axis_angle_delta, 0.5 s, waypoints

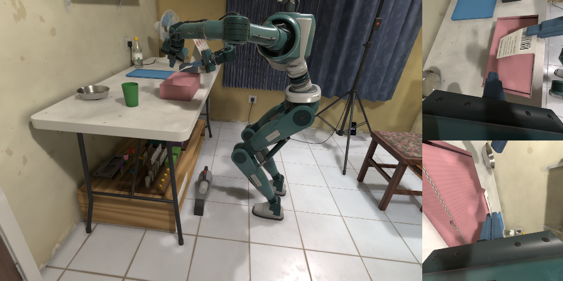R 480 136 887, 93 18 -31, 30 5 95, 0. L 521 277 912, 42 -51 -75, -91 -19 -37, 0. Base. Camera -39 1388 1153, 26 -84 -47, -95 -32 4

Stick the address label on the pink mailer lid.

right position: 0.4 0.2 -5.1; rotation: 0.00 0.19 -0.98 0.4; gripper: 0.0
left position: 1.6 -3.8 -1.7; gripper: 0.0
base: 0.0 0.0 0.0
